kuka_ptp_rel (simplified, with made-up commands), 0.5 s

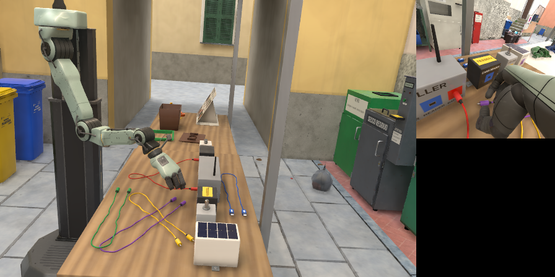R joints -59 24 79 1 -60 33, 410 622 69, -20 33 -92, 84 54 1, 9, tips 22 36 128, 23 77 130, 8 52 89, -14 48 79. Torso joints 690. Base. Camera 1723 696 697, -96 3 -29, 1 100 7

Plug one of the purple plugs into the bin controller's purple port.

PTP_REL {A1 8.88, A2 2.37, A3 -7.07, A4 22.27, A5 -1.91, A6 -32.38}
GRIP(10.0)
